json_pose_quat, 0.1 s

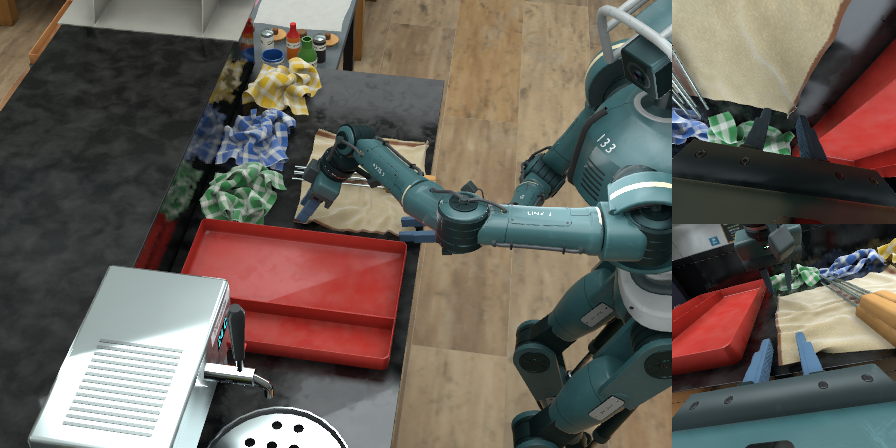R 461 35 13, 98 0 -19, 0 -100 1, 33. L 667 32 35, 47 0 -88, 0 100 0, 36. Base. Camera 396 1517 1359, 10 -73 -67, -99 -15 1
{"right": {"position": [0.461, 0.035, 0.013], "rotation": [0.004, 0.772, 0.003, 0.635], "gripper": 0.033}, "left": {"position": [0.667, 0.032, 0.035], "rotation": [0.243, 0.001, 0.970, 0.001], "gripper": 0.036}, "base": [0.000, 0.000, 0.000]}

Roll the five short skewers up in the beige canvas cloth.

{"right": {"position": [0.462, 0.035, 0.011], "rotation": [0.003, 0.774, 0.002, 0.633]}, "left": {"position": [0.671, 0.033, 0.021], "rotation": [0.243, 0.001, 0.970, 0.000]}}
